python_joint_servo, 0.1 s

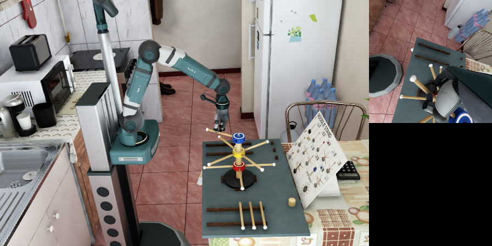R joints -9 15 114 51 -55, 451 43 253, -27 -54 -80, 36 72 -60, 0, tips 17 36 106, 19 56 108, 6 45 62. Torso joints 637. Base. Camera 531 -1474 1192, -13 86 -50, 99 11 -8
arm.servo_j([-0.157, 0.261, 1.982, 0.897, -0.953])
arm.gripper.move(0.000)
arm.move_thumb(0.017, 0.036, 0.106)
arm.move_index(0.019, 0.056, 0.108)
arm.move_middle(0.006, 0.045, 0.062)
torso.move(0.637)
base.move(0.000, 0.000, 0.000)

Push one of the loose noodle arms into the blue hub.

arm.gripper.move(0.008)
arm.move_thumb(0.017, 0.028, 0.106)
arm.move_index(0.018, 0.064, 0.107)
arm.move_middle(0.006, 0.045, 0.065)
